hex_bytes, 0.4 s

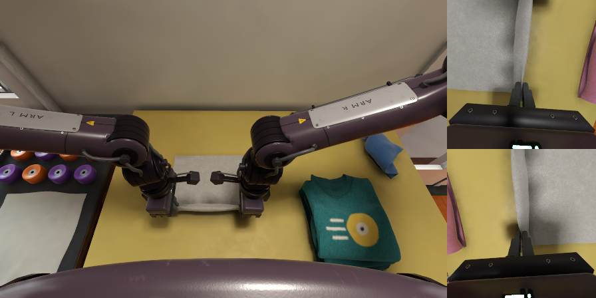R 55 588 198, -11 99 -5, 0 5 100, 4. L -138 587 198, 10 99 -5, 0 -5 -100, 4. Base. Head 0 56. Camera 1416, 0 83 56, 100 0 0

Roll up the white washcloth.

8038A77BCA817F8846FFF80B7627BD5848047C1FFF800800800800800
